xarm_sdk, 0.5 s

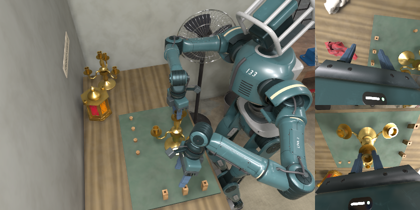R 422 36 259, 0 0 -100, -20 98 0, 27. L 498 335 273, 31 8 -95, -11 -99 -11, 66. Base. Camera 652 745 1081, -14 -69 -72, -97 23 -3
right.set_servo_cartesian([422.4, 36.2, 259.4, 179.9, 0.0, -168.6])
right.set_gripper_position(208)
left.set_servo_cartesian([498.2, 334.6, 273.5, -173.1, -17.5, -8.3])
left.set_gripper_position(511)
base.move(0.0, 0.0, 0.0)

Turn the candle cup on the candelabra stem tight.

right.set_servo_cartesian([421.9, 37.0, 257.3, 179.9, 0.0, -232.0])
right.set_gripper_position(130)
left.set_servo_cartesian([498.4, 334.7, 273.3, -173.1, -17.5, -8.3])
